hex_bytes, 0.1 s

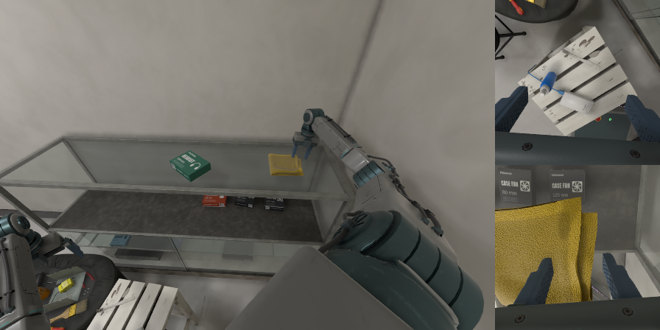R 266 527 739, -11 99 0, 99 11 -4, 56. L -626 626 252, 0 100 0, 75 0 67, 110. Camera 1617, 0 62 78, 100 0 0

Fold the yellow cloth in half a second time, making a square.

7F980684D83A8098007EA8007FF800800800800000
